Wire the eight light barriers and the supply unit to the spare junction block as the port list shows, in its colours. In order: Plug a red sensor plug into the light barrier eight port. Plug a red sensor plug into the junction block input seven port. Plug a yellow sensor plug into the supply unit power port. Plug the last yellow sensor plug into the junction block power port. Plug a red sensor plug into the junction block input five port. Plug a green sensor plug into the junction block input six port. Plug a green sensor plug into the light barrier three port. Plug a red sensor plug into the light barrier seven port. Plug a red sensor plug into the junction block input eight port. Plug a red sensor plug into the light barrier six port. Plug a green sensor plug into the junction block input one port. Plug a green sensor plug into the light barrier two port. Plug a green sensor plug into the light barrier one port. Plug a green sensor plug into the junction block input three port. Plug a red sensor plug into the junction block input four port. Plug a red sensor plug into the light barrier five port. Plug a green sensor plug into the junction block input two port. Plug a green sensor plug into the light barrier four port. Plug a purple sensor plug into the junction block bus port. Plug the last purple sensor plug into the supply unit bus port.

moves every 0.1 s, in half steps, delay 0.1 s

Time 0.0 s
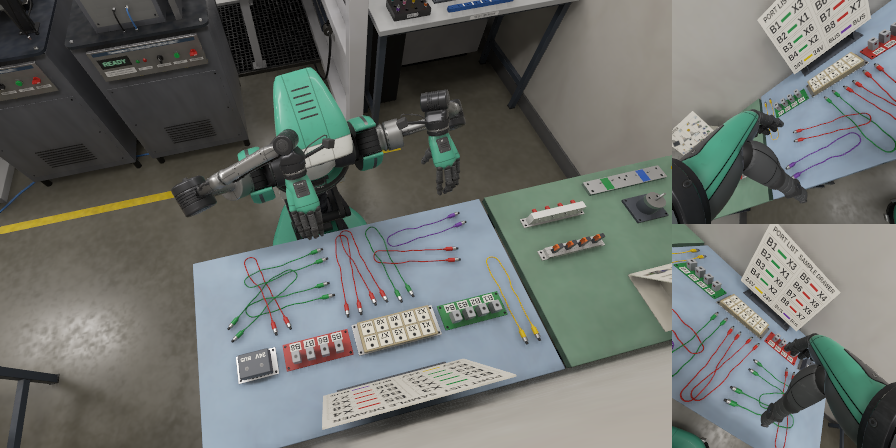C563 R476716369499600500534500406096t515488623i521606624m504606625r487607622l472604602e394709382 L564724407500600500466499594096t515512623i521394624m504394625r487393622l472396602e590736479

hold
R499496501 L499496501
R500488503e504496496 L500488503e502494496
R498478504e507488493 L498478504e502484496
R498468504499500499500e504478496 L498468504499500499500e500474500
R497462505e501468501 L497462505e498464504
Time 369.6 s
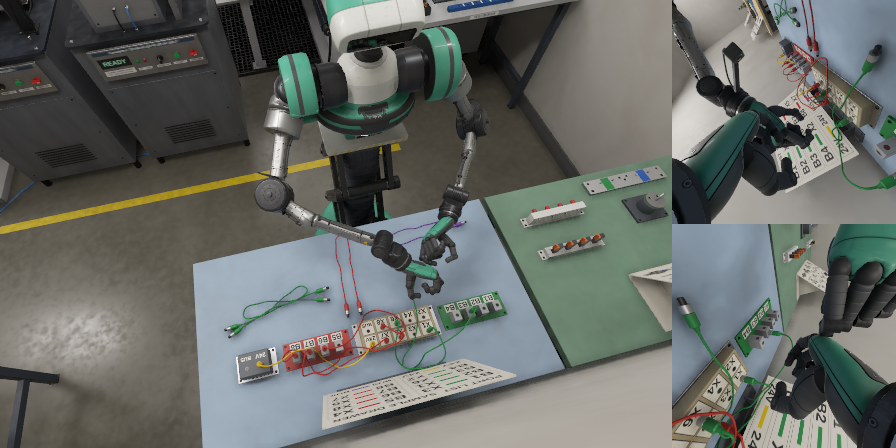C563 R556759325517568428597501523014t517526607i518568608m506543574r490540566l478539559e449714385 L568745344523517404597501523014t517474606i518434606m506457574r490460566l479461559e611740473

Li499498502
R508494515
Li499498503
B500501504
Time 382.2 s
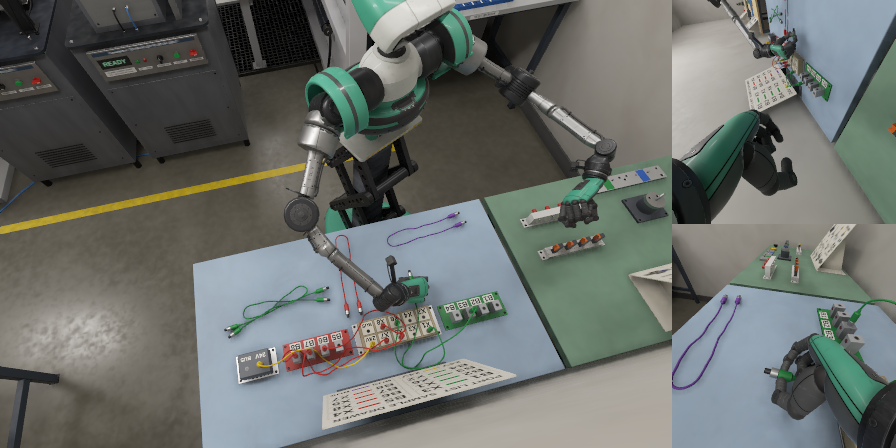C563 R553785348499587549600499503003t519532607i520555610m506545562r490543556l478542550e468713369 L667733368522550417597499526015t517474606i517432608m506457574r490460566l479461559e640709484

hold
R500498500
hold
hold
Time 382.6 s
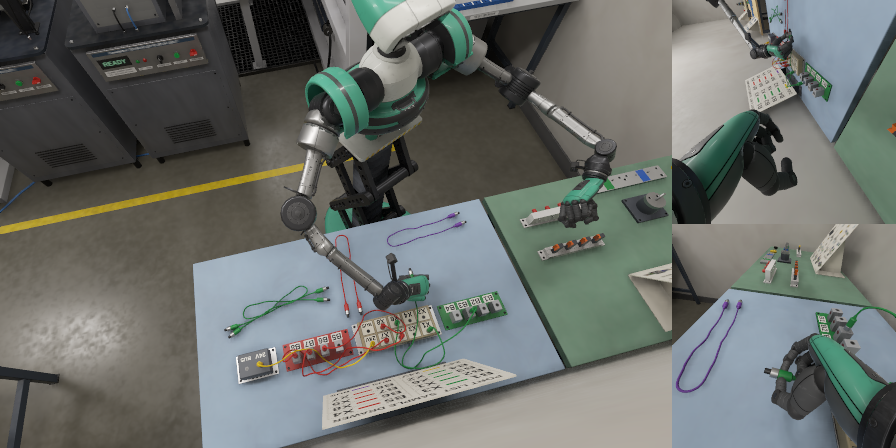C563 R553783348499587550600499503003t519532607i520555610m506545562r490543556l478542550e468712369 L667733367522550417597499526015t517474606i517432608m506457574r490460566l479461559e640709484

R503488500494500500500
R507476499486502499500
R517456495472504501500
R530442495459508502500
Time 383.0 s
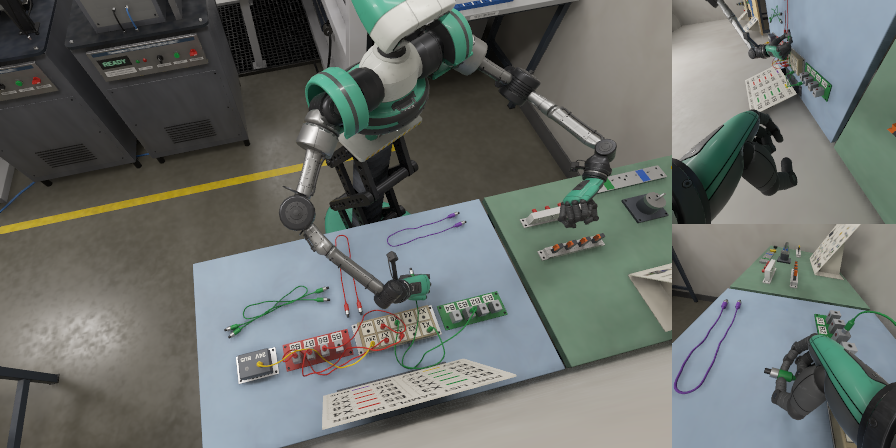C563 R554780348500590544600499502003t519532607i520555610m506545562r490543556l478542550e464709368 L667733367522550417597499526015t517474606i517432608m506457574r490460566l479461559e640710484

R547430490448510501500t499505496i501487492m500500501
R562430488442512501500t499504497
R577438484438512502500t499505496
R586450479436512504500t499506495i502486491
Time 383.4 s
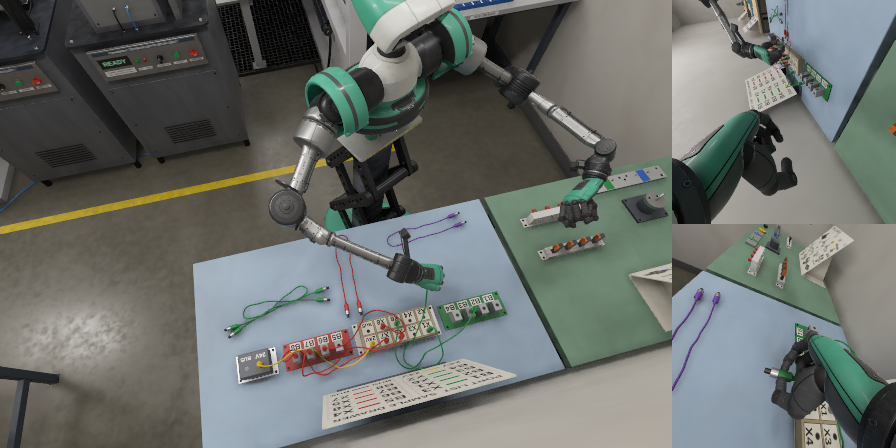C563 R564767344500600507600500495003t519532607i519555610m506545563r490543556l478542550e463702366 L667733368523550417597499526015t517474606i517432608m506457574r490460566l479461559e640709484

R595464474435512505500t499508495i502484490
R598476471434512508500t500509494i503483489
R598492469436514509500t500510493i504482488
R594506464434514511500t500512493i504481487e615536502
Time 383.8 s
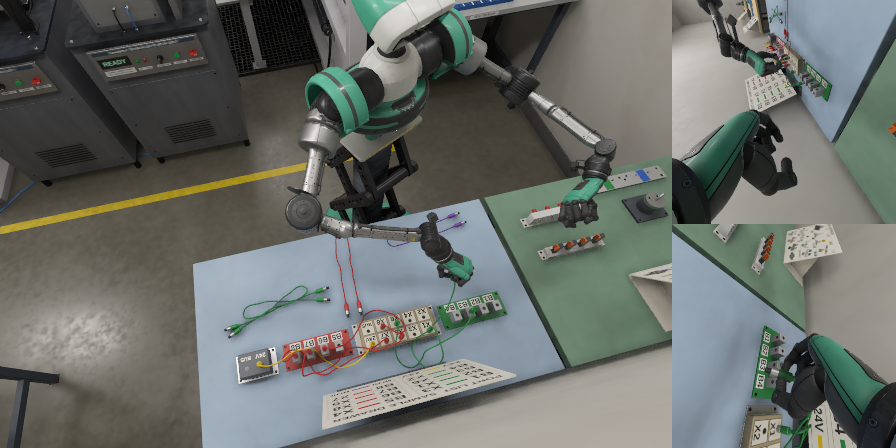C563 R583760337495593463599500487003t519532607i519555610m506545563r490543556l478542550e481707363 L667733367523550417597499526015t517474606i517432608m506457574r490460566l479461559e640709484

R589524461436514512500e620536514
R582536459436514512500t499511493e620538527
R564548464441512512500
R547550469450510513500
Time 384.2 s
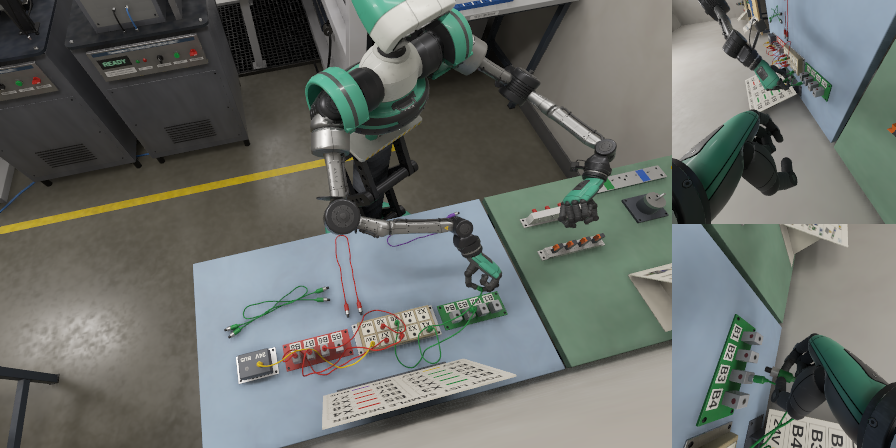C563 R601764327484567428597499477003t520532607i518555610m506545563r490543556l478542550e504714368 L667733367523550417597499526015t517474606i517432608m506457574r490460566l479461559e640710484

R527542476464508511500
R512530484477504507500
R502518493487502504500
Rt499509494i504483488
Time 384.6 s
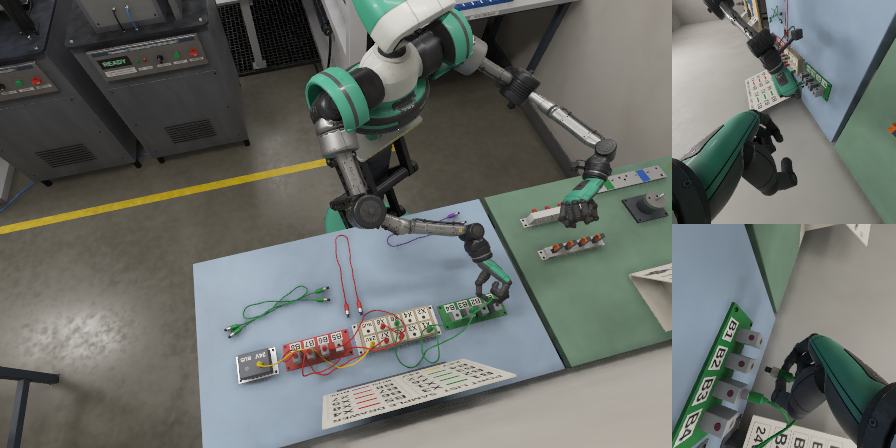C563 R606770322477548415596499473003t520532607i518555610m506545563r490543556l478542550e514718373 L667733367523550417597499526015t517474606i517432608m506457574r490460566l479461559e640710484

R497502500t498505497i503486492m500500499
Rt498503497i503488493
R499502499
R499510493i503487492
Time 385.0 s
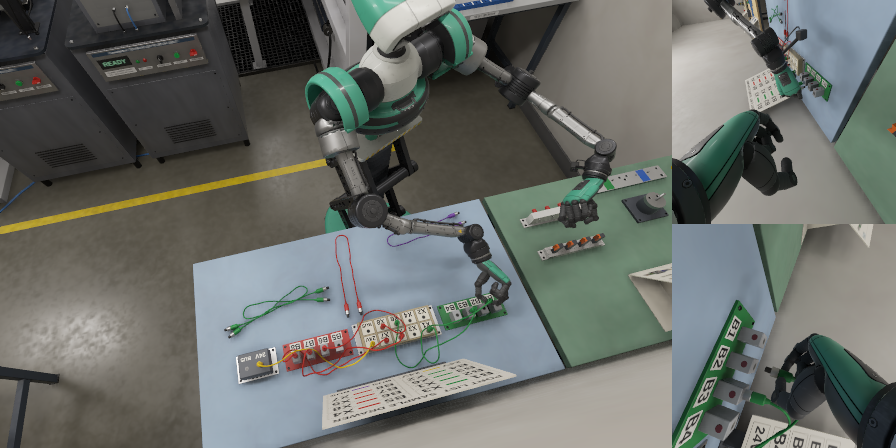C563 R606771322477547415596499473003t520532607i518555610m506545562r490543556l478542550e514718373 L667733367522550417597499526015t517474606i517432608m506457574r490460566l479461559e640710484

R498518486t498504497
R498522486
R498518489
R500514494
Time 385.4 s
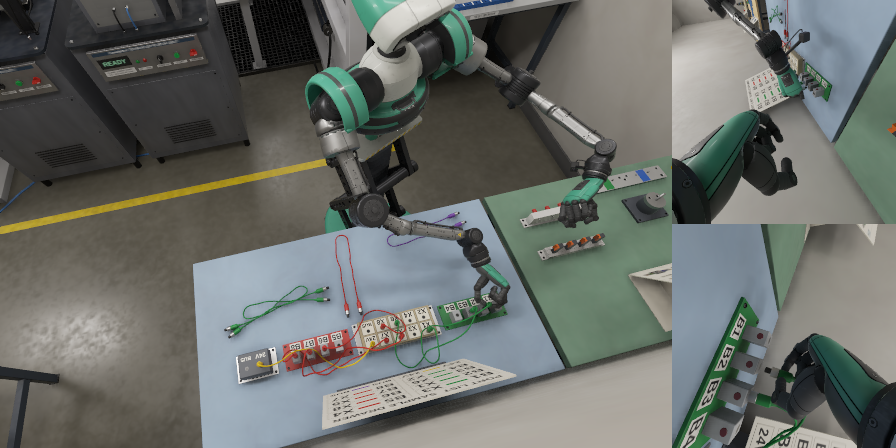C563 R606774320477547415596499473003t519532607i518555610m506545562r490543556l478542550e515719374 L667733367522550417597499526015t517474606i517432608m506457574r490460566l479461559e640710484

R500510497
R500508500
R497510500t498505496m500500501
R497510503t499506496i503485491
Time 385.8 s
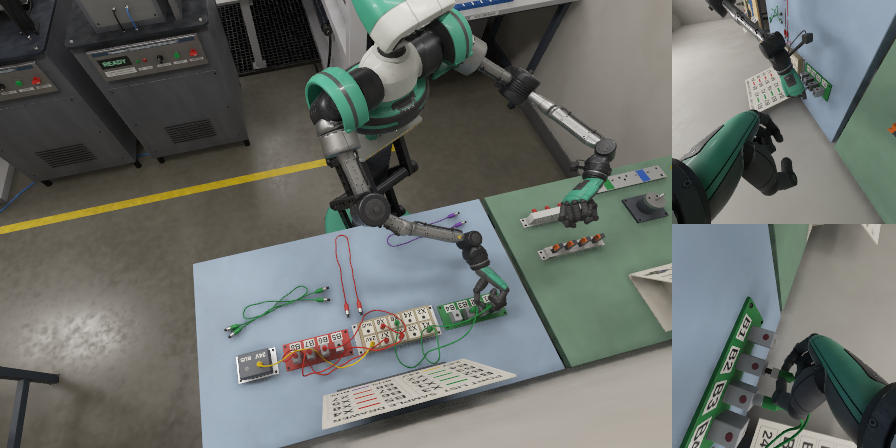C563 R606776319477547415596499473003t518532607i518555610m506545562r490543556l478542550e516719375 L667733368523550417597499526015t517474606i517432608m506457574r490460566l479461559e640709484

R498510504t500507495i504484489
R498510504t500508494i504483488
R498512504t500510494i504482487
R496514504t501511493i505481486
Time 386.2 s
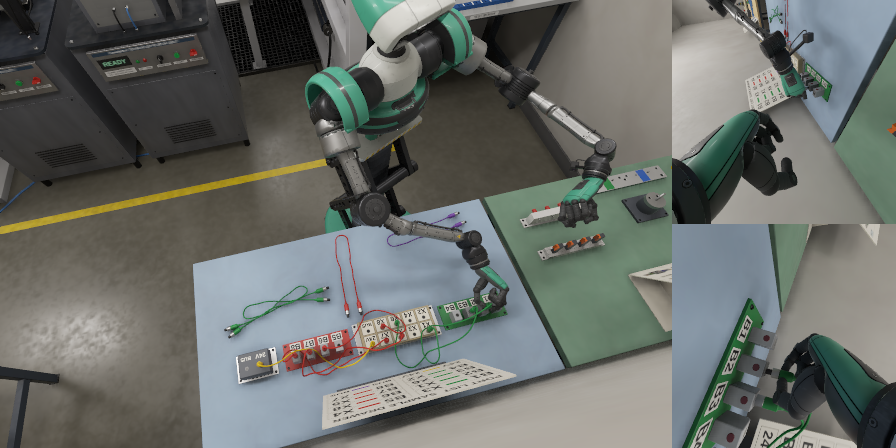C563 R606776320477547415596498473003t517532607i518555610m506545563r490543556l478542550e516720375 L667733368523550417597499526015t517474606i517432608m506457574r490460566l479461559e640710484

R496518504i504481487
R496518501
hold
hold
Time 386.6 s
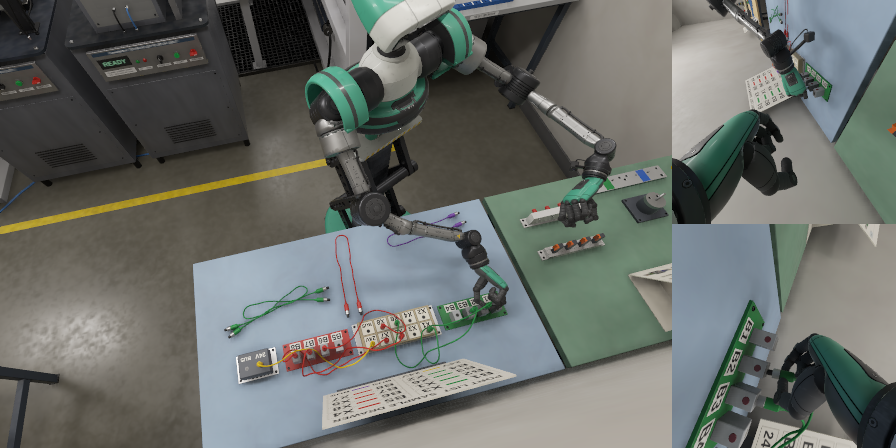C563 R606777320477547414596498473003t516532607i519555610m506545563r490543556l478542550e516720376 L667733368523550417597499526015t517474606i517432608m506457574r490460566l479461559e640710484

R497508500
R497500500501500499500
R499494501500500497500
R500490503
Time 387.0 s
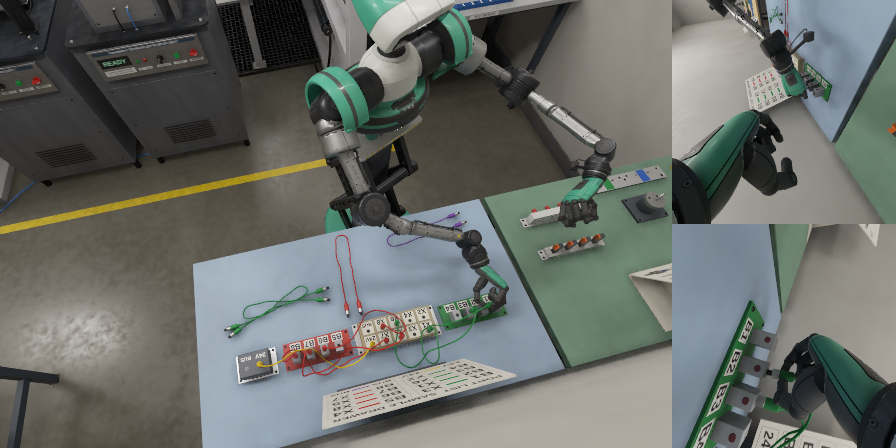C563 R606776320477547415596498473003t517532607i519555610m506545563r490543556l478542550e515720375 L667733367522550417597499526015t517474606i517432608m506457574r490460566l479461559e640710484

R500490506499500499500
Rt500507495i503484490m500500499
R500498503t500504497i502488493
hold
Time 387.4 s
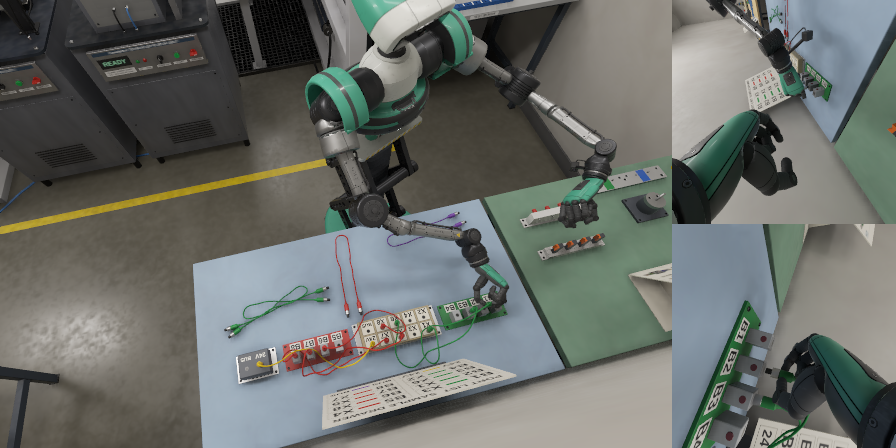C563 R606775321478547415596497473003t518532607i519555610m506545562r490543556l478542550e515720375 L667733368522550417597499526015t517474606i517432608m506457574r490460566l479461559e640710484

hold
Ri501487492
hold
R499496499499500496500
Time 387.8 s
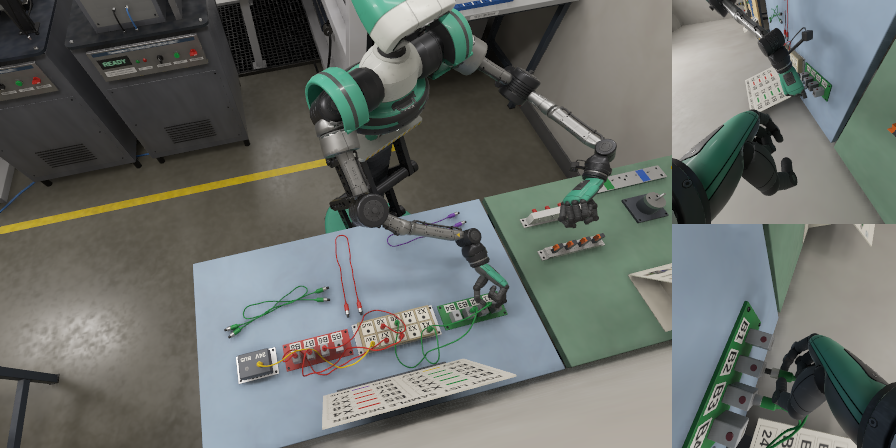C563 R606775321478547415596497473003t518532608i520555611m506545562r490543556l478542550e515720375 L667733367522550417597499526015t517474606i517432608m506457574r490460566l479461559e640710484

R499496496498500491500
R497500494498500491500
R499504496498500491500
R499504499
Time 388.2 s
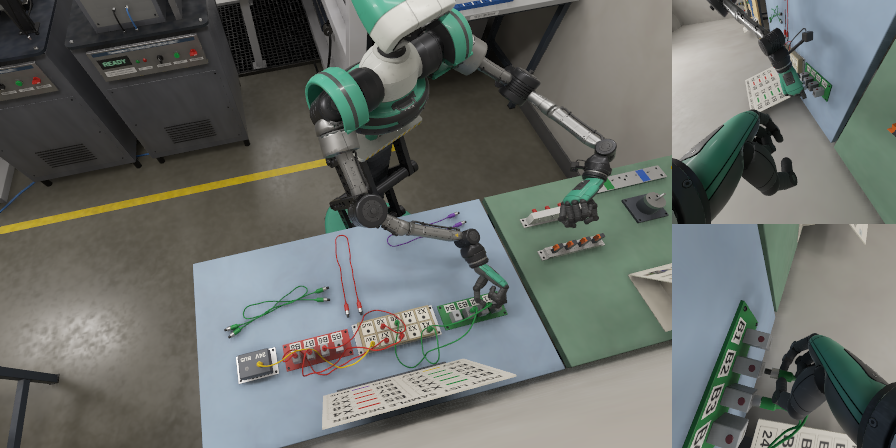C563 R606775320480547414596492473003t518532608i521555611m506545562r490543556l478542550e514720375 L667733367522550417597499526015t517474606i517432608m506457574r490460566l479461559e640710484

R500506500
R500506500
R500506500
R498506504
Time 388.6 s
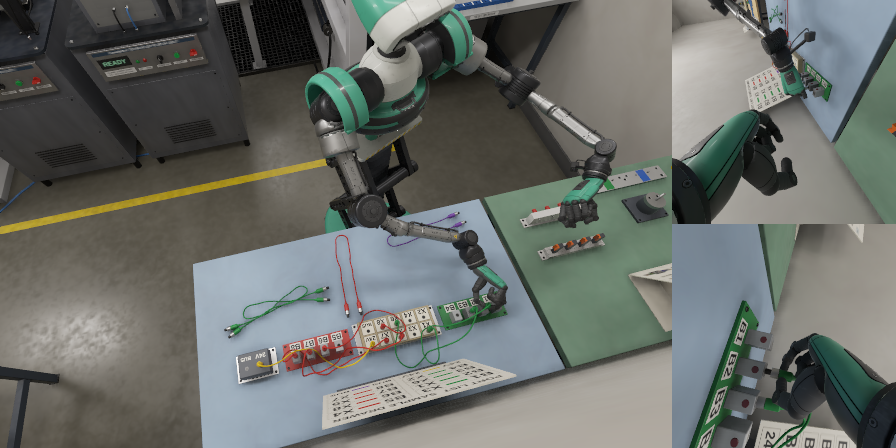C563 R606776320481547414596490473003t518532608i521555611m506545562r490543556l478542550e514721375 L667733367522550417597499526015t517474606i517432608m506457574r490460566l479461559e640710484

R498506507t501505496m500500501
R500510506t501506496i501485491
R498512504t501507495i501484489
R498512504t501509494i502483488
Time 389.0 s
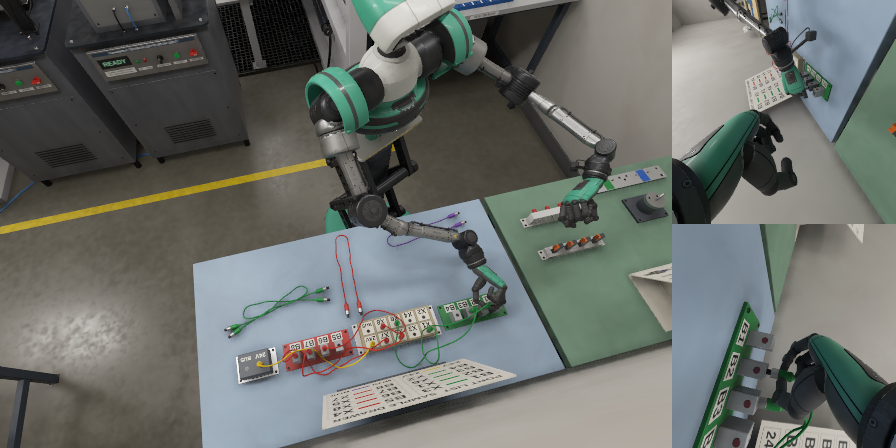C563 R606777320481547414596490473003t518532608i519555610m506545563r490543556l478542550e514721376 L667733368522550417597499526015t517474606i517432608m506457574r490460566l479461559e640710484

Rt502510494i504482488
Rt502511493i504481487 L501500499
hold
Rt502513492i504480486
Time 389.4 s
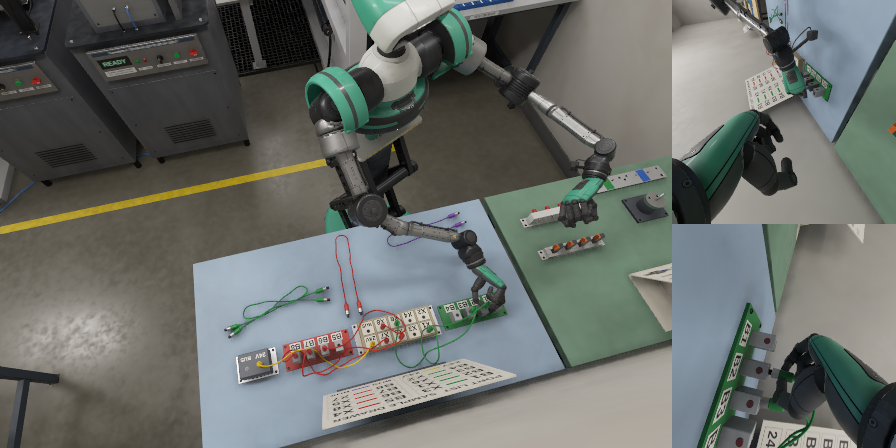C563 R606777321481547414596490473003t518532607i518555610m506545563r490543556l478542550e514722376 L667733368522550417597499526015t517474606i517432608m506457574r490460566l479461559e640709484

R501502501501500501500t502514491i505479485
R503498500501500504500
hold
R501500501500500503500t502515491
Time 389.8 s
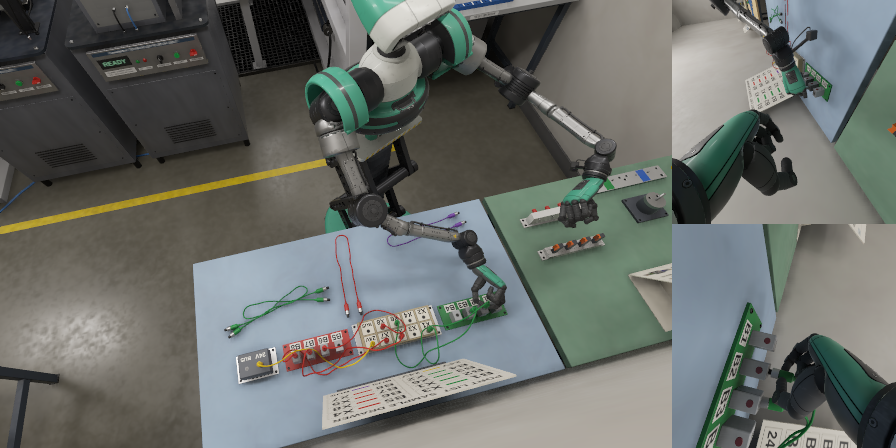C563 R606777321480547414596491473003t519532607i518555610m506545563r490543556l478542550e515721376 L667733367522550417597499526015t517474606i517432608m506457574r490460566l479461559e640710484

R501506501501500501500e504494499
R501512501
R499518501
R499524501
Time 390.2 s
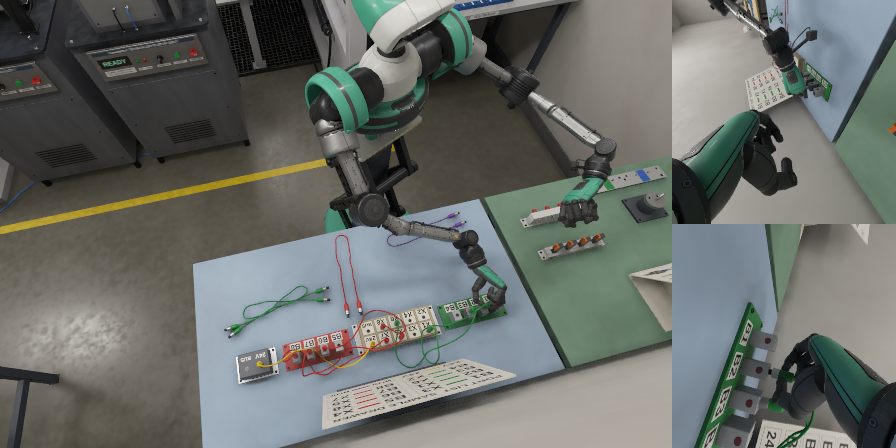C563 R606777321480547414596492473003t518532607i518555610m506545563r490543556l478542550e515721376 L667732368523550417597499526015t517474606i517432608m506457574r490460566l479461559e640709484

R499532501
R499536501
R499528501t503514491
R499522501
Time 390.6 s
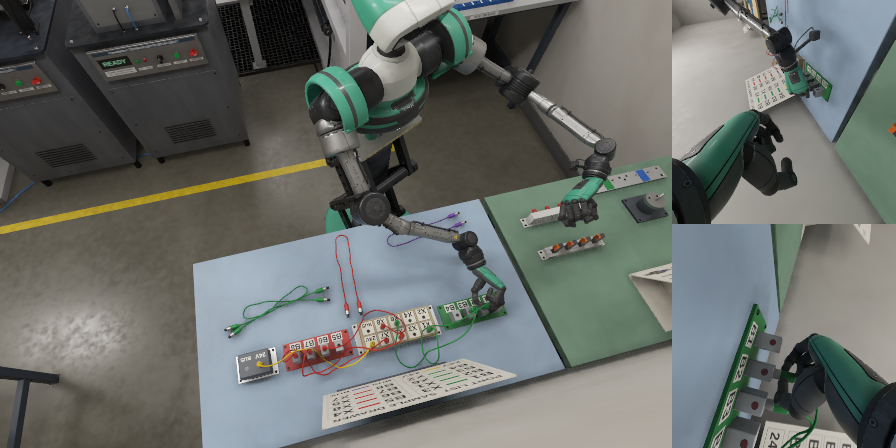C563 R606780321480546414596492473002t515533607i518555610m506545563r490543556l478542550e516722377 L667732368523550417597499526015t517474606i517432608m506457574r490460566l479461559e640709484

R499512501
R499502501
R500496500
R500494500
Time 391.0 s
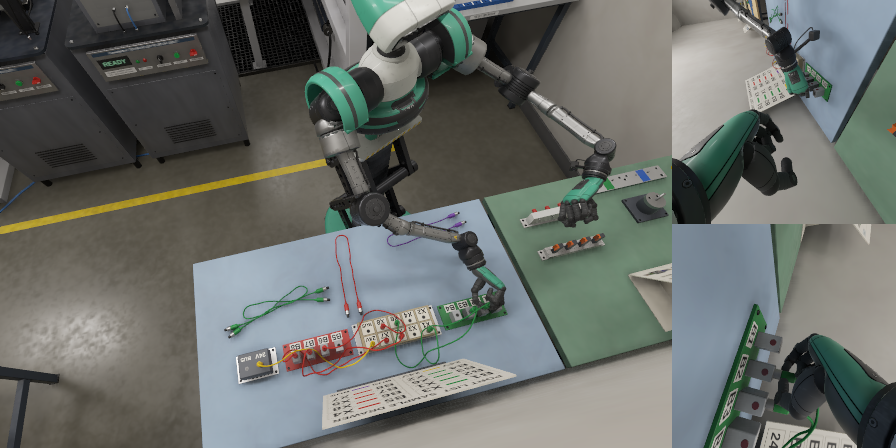C563 R606779321480547414596492473002t516532607i518555610m506545563r490543556l478542550e515721376 L667733367522550417597499526015t517474606i517432608m506457574r490460566l479461559e640710484

R500494503
R501494501
hold
Rt501515491
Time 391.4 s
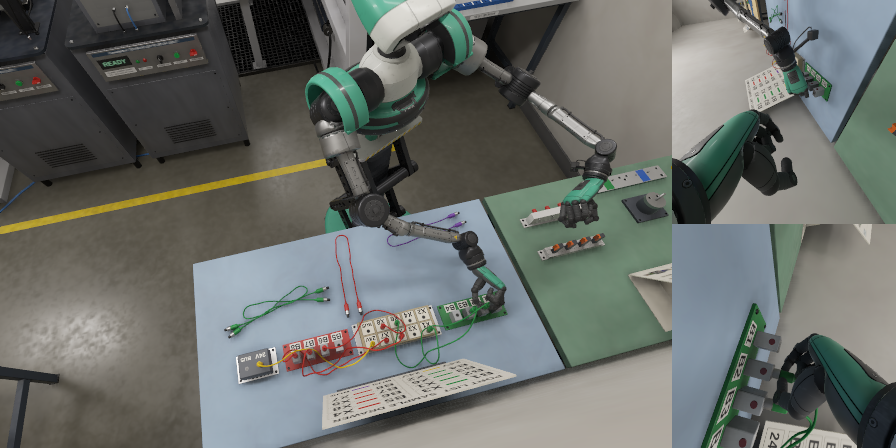C563 R606779320480547414596493473003t517532607i518555610m506545563r490543556l478542550e515721376 L667733367522550417597499526015t517474606i517432608m506457574r490460566l479461559e640709484

hold
hold
R501496501501500504500t501508496i503488493
R501498501501500507500t501500500i500499500
R501498501502500509500t500499500i500501500
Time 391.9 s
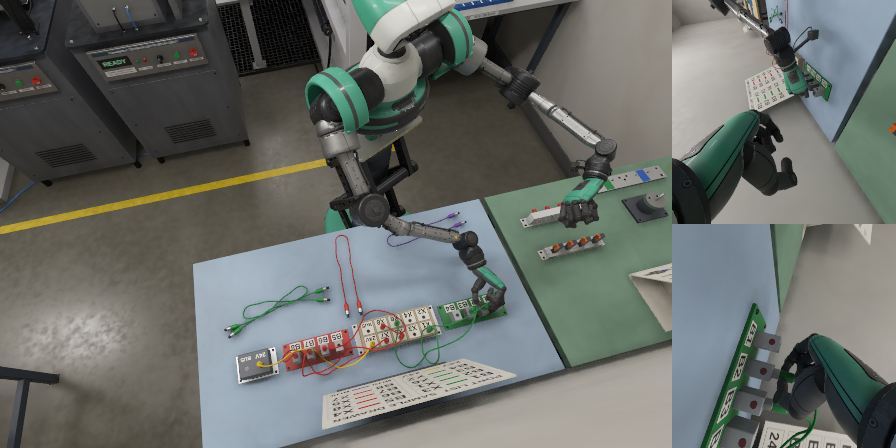C563 R606779321479547414596495473003t517532608i518555611m506545563r490543556l478542550e516721376 L667733367522550417597499526015t517474606i517432608m506457574r490460566l479461559e640709484

R499498501502500509500t500498499i500501499
Rt500498500i500501499
R500498500t500497500i500502499
R499490501t499492499i499511498m500499504r500499504l501498502
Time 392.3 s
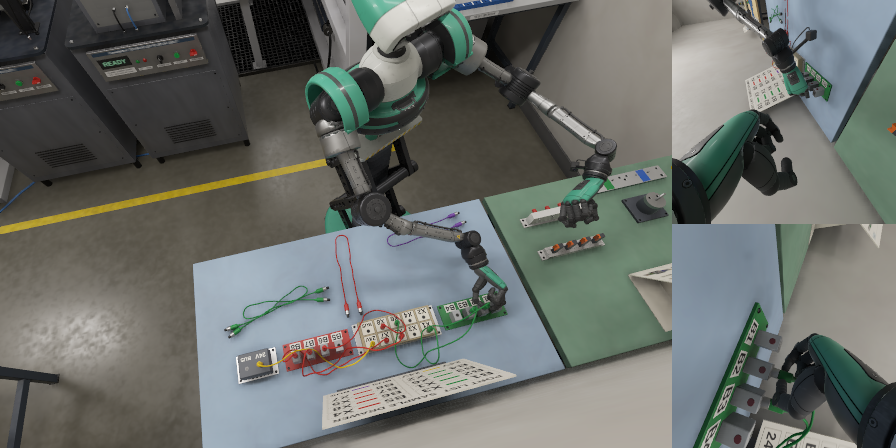C563 R606778321477547415596499473007t517529608i518558611m506545563r490543556l478542550e517720376 L668733367523550417597499526015t517474606i517432608m506457574r490460566l479461559e640709484

R500476503501500499500t499492500i499512498m500500506r500499503l501498505
R500456508504500499500t499496499i499508498m500500506r500498507
R502440517509500498500t500501499i500502499m500500506r500499504l499501504
R509428537516500497500t501504499i500499499m500499505l500499504e484474476
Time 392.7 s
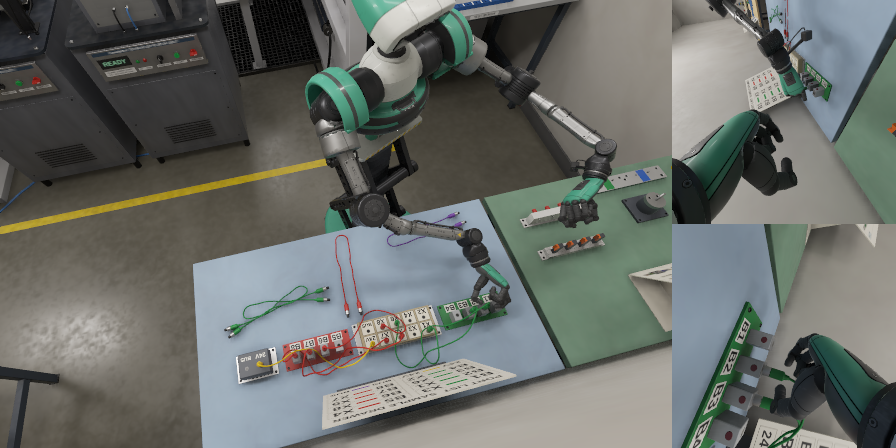C563 R607772322477549416596499473019t516522607i517569608m506544569r490541561l479540555e513718373 L667733367522550417597499526015t517474606i517432608m506457574r490460566l479461559e640709484

R517424558522500494500i500499500m500499504r500500502l500499504e493472480
R524434578526500493500
R522450585524500494500t500501500r500500502
R520468573520500495500t500501500r500500502
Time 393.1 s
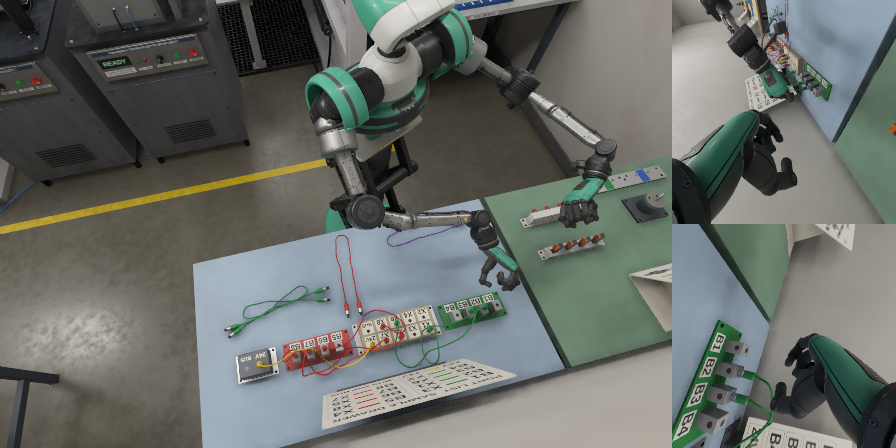C563 R610759335480562424596499474015t517526606i517568608m506543574r490541564l478539559e513714371 L667733367522550417597499526015t517474606i517432608m506457574r490460566l479461559e640709484

R514482549513502496500
R507494523
R501500507503500500500
hold
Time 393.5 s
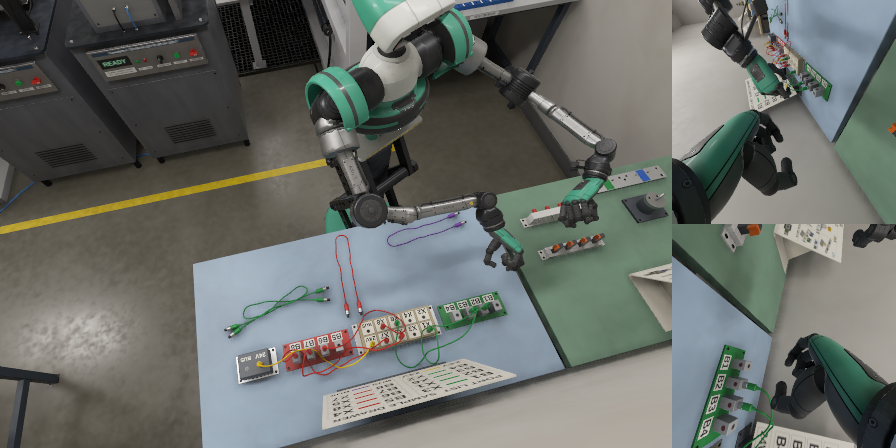C563 R613755344481568429596499473014t517526606i517568608m506543574r490541566l478539559e514715371 L667733367522550417597499526015t517474606i517432608m506457574r490460566l479461559e640709484

hold
hold
B499498492
B499495478
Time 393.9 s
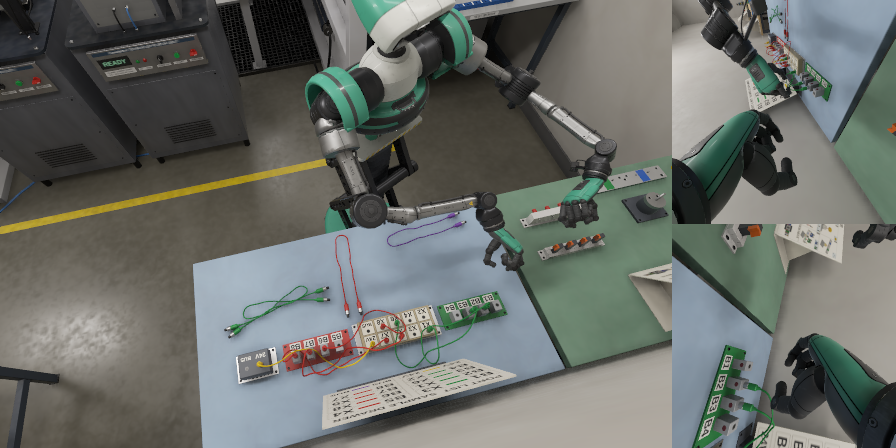C563 R612756343481568430596499473014t517526606i517568608m506543574r490541566l478539559e513715371 L667733367522550416597499525015t517474606i517432608m506457574r490460566l479461559e640709483

B498491461
B497489448
B495486437
R497498500 B495485430
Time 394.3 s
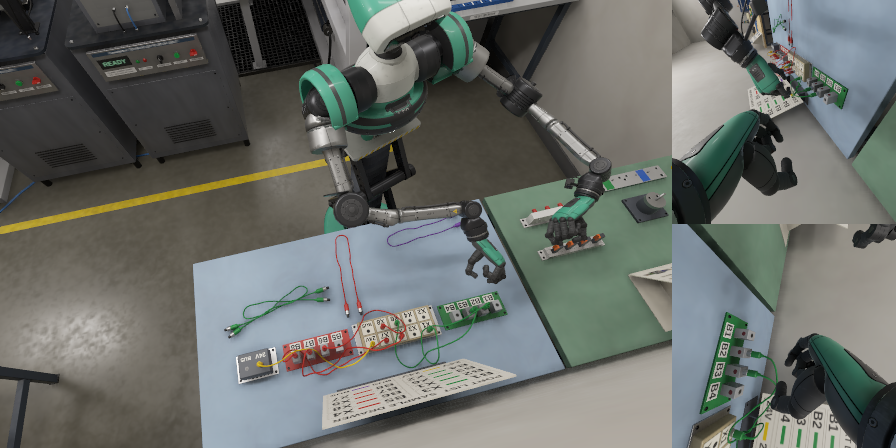C563 R589756331471568433591499459014t517526606i517568608m506543574r490541566l478539559e496715373 L647733346510551414599499511015t517474606i517432608m506457574r490460566l479461559e637709466

B495484426
B495485428
B495486434
B496488445
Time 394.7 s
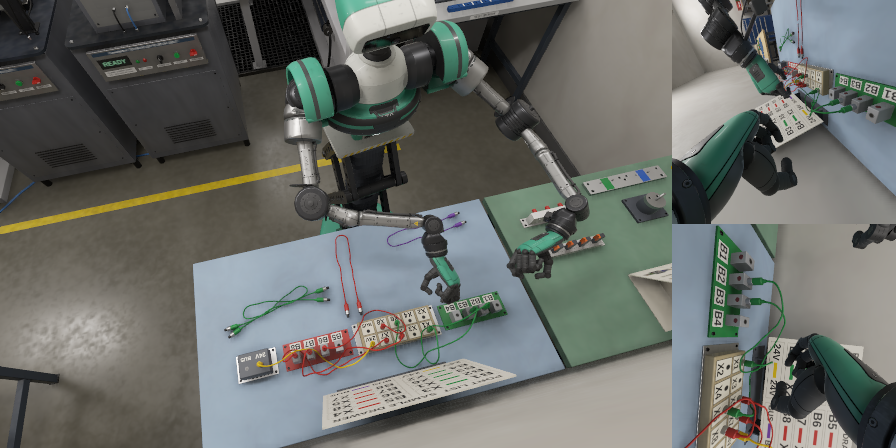C563 R554756320458569440581499442014t517526606i517568608m506543574r490541566l478539559e471715380 L613733323493551414600499491015t517474606i517432608m506457574r490460566l479461559e628709442

B498490458
B499494473
hold
hold
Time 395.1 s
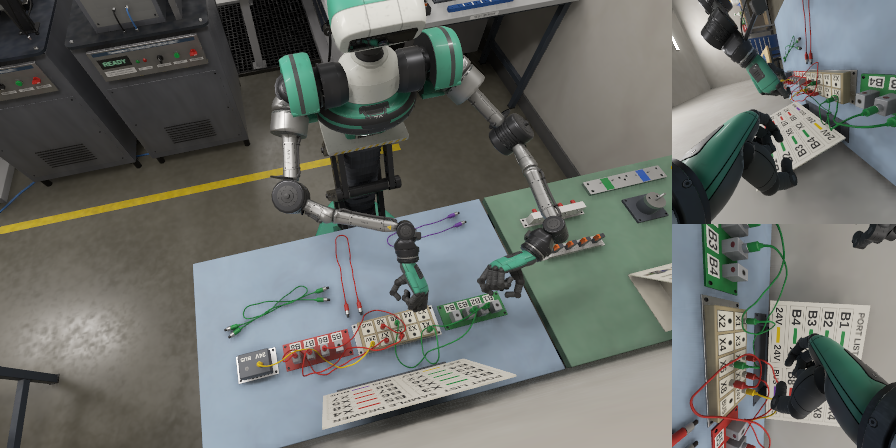C563 R538756317453569444576499435014t517526606i517568608m506543574r490541566l478539559e461715384 L597733315485551415598499482015t517474606i517432608m506457574r490460566l479461559e623709432

hold
hold
hold
hold
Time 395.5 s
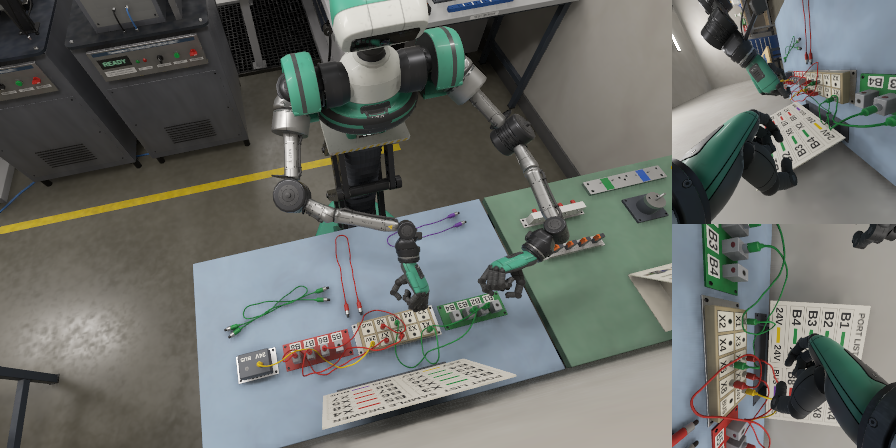C563 R539756318453568444576499435014t517526606i517568608m506543574r490541566l478539559e461715384 L598733316485550415598499482015t517474606i517432608m506457574r490460566l479461559e623709433

hold
hold
R488498505504502496500
R471494510509504492500t500497500i500503500
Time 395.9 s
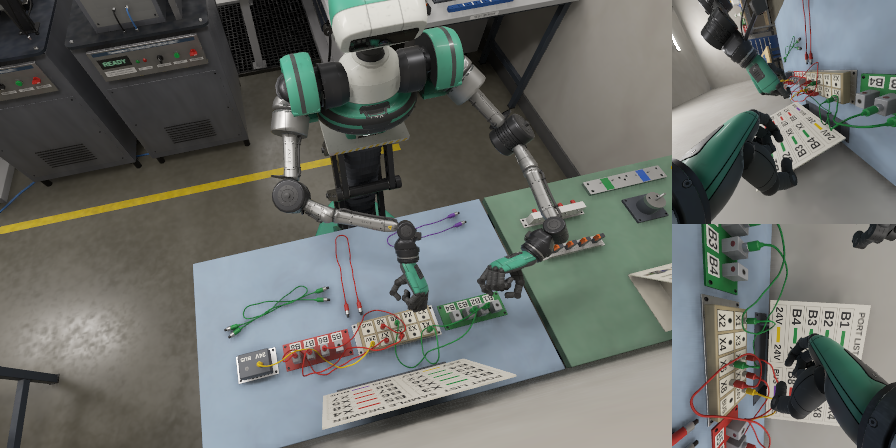C563 R538755318454569445576499435014t517526606i517568608m506543574r490541566l478539559e460715384 L599733316485550415598499482015t517474606i517432608m506457574r490460566l479461559e623709433

R444492515518508484500t499491501i499508500
R420492521525514477500t498487504i498513504
R395492527531518469500t497484512i498516513
R381494532535520464500t499487515i499513515
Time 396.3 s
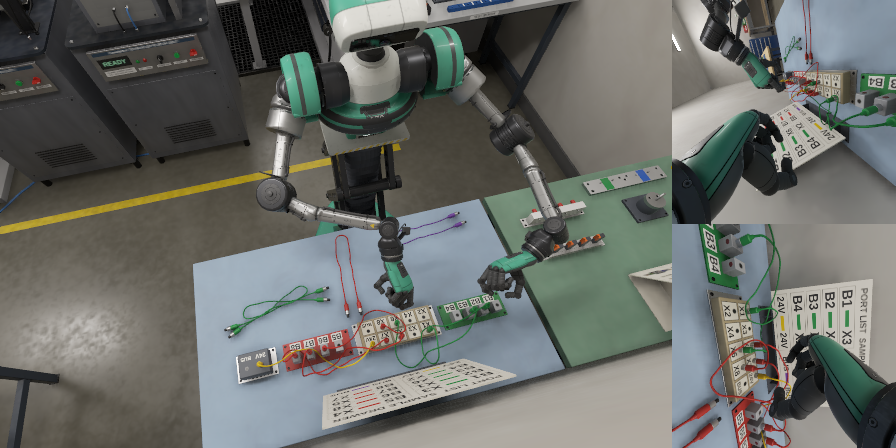C563 R523755323462584461570499429034t515514612i515582614m506543574r490541566l478539559e444715387 L598733316485550415598499482015t517474606i517432608m506457574r490460566l479461559e623709433

R375498534535520461500e370480549
R373502535536520460500e371468559
R373508535535520458500e374458572
R373514535534522457500t500499500
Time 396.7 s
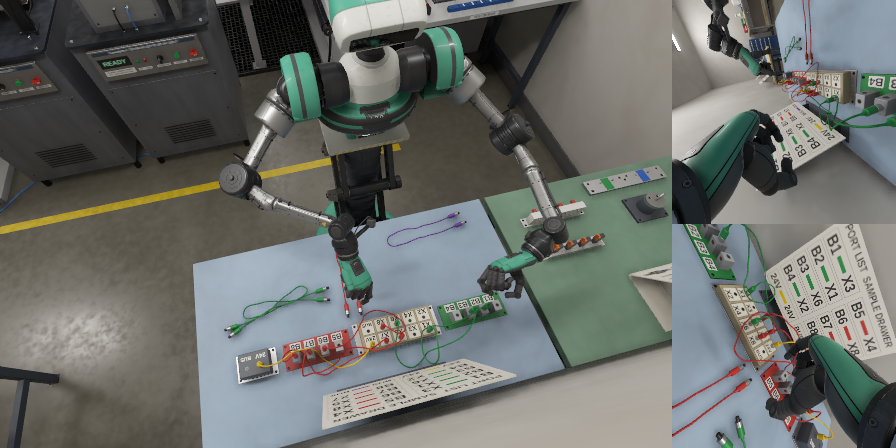C563 R498756331484598487559499419045t515506623i515589624m506543574r490541566l478539559e418710399 L598733316485550415598499482015t517474606i517432608m506457574r490460566l479461559e623710433

R376524536531522454500
R381534534530520452500
R390548534528520451500
R401560530525520450500
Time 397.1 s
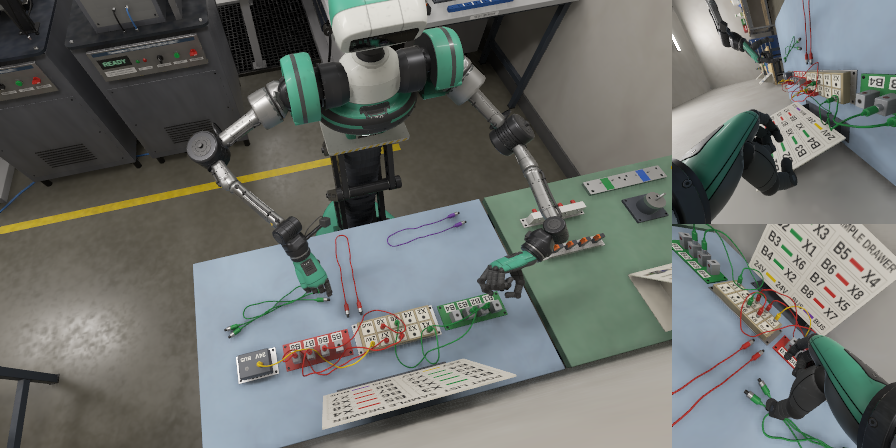C563 R476763339517598509547500411046t515504623i515589624m506543574r490541566l478539559e399696416 L598733316485550415598499482015t517474606i517432608m506457574r490460566l479461559e623710433

R419566524521520457500
R440566516516518464500
R464554511511514474500
R481538506507508483500
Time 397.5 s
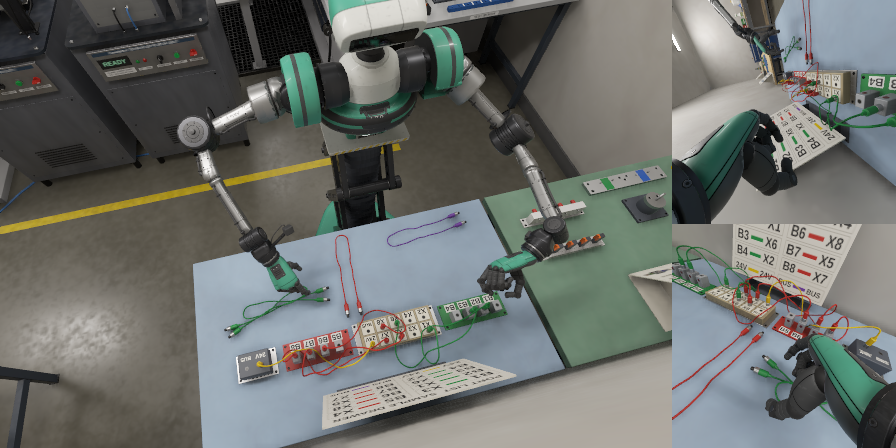C563 R464776343543589516535500406046t515504623i515589624m506543574r490541566l478539559e396693422 L598733316485550415598499482015t517474606i517432608m506457574r490460566l479461559e623710433

R494518503503504492500
hold
hold
hold
hold
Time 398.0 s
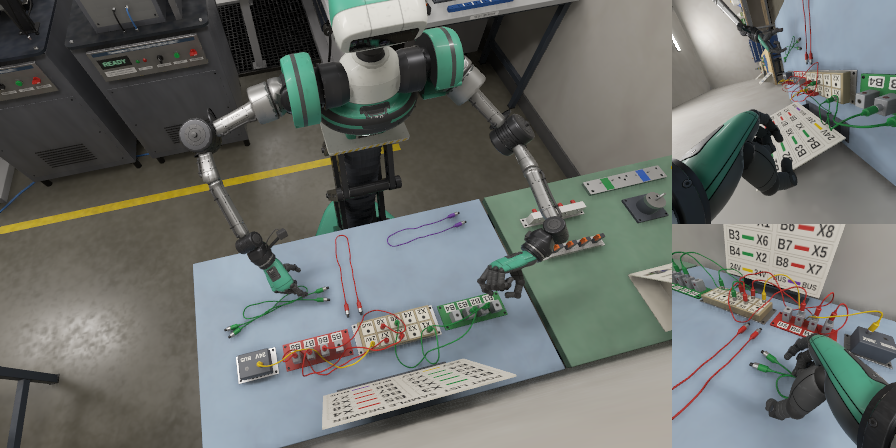C563 R463778344547587517533500406046t515504623i515589624m506543574r490541566l478539559e397694422 L598733316485550415598499482015t517474606i517432608m506457574r490460566l479461559e623710433

R510508505
R522518510
R537530515500498500500
R546540515
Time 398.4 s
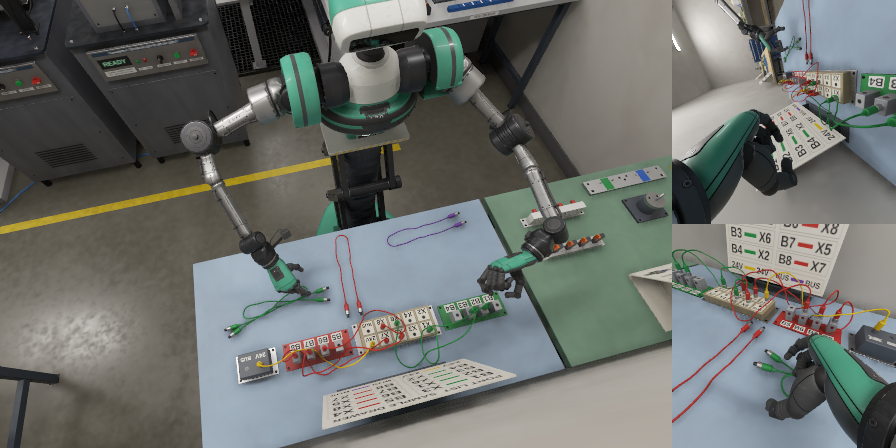C563 R467781345547587517534500406046t515504623i515589624m506543574r490541566l478539559e398697421 L598733316485550415598499482015t517474606i517432608m506457574r490460566l479461559e623710433

R542544514
R528540510
R515534502
R506528495
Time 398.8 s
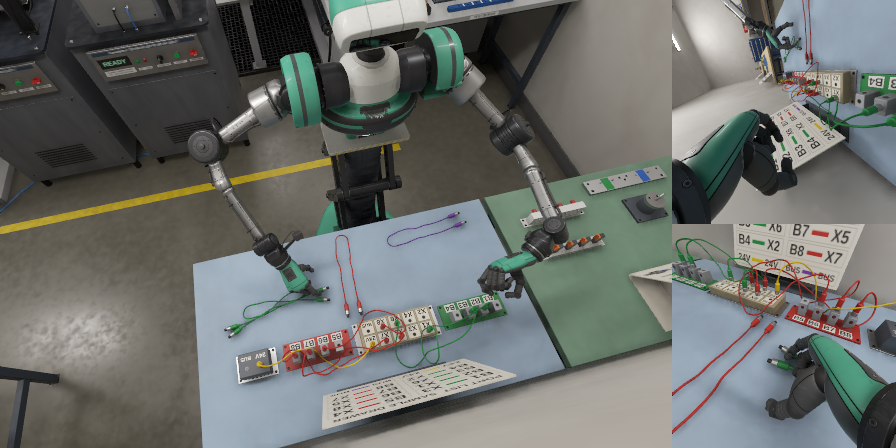C563 R474790347547587517534500406046t515504623i515589624m506543574r490541566l478539559e401704419 L598733316485550415598499482015t517474606i517432608m506457574r490460566l479461559e623710433

R507518481
R509508471t499500501e517518483
R513506467i500501500e520518480
R512502465500500500500t496502500i499502500e518516481
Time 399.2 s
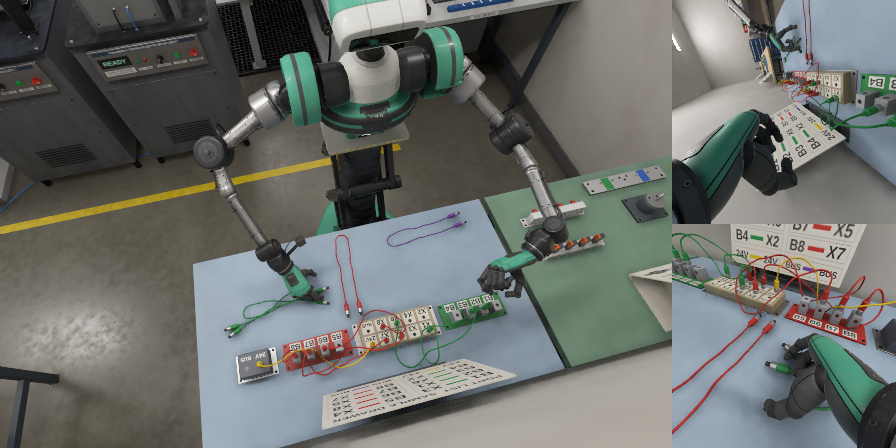C563 R476791342547587517534500406049t517501624i516588624m506543574r490541566l478539559e404708417 L598732316485550415598499482015t517474606i517432608m506457574r490460566l479461559e623709433

R509494474t495504500i499502500
R502482485t497504498i499499495
R493472495t500506493i500492487
R483470499t502511484i501489484
